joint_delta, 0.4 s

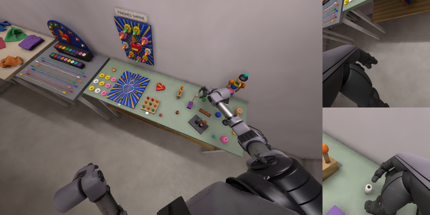R joints -1 39 78 37 -40 39, 477 -549 92, 18 32 -93, 79 -61 -5, 25, tips 15 19 124, 23 74 126, 5 44 74, -11 40 66, -27 38 60. L joints -15 3 140 -10 -108 -12, 276 328 225, -34 28 -90, -93 1 36, 96, tips 15 12 123, 26 -105 124, 5 -106 125, -16 -106 122, -40 -102 103. Torso joints 577. Base. Head -28 66. Camera 213 -28 887, 36 -19 -91, -47 -88 0

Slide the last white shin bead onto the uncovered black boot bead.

R597474364599512303501t500500500i500499500m500500500r500501499l500500500 L500501500502499501500t500500500 B500500500
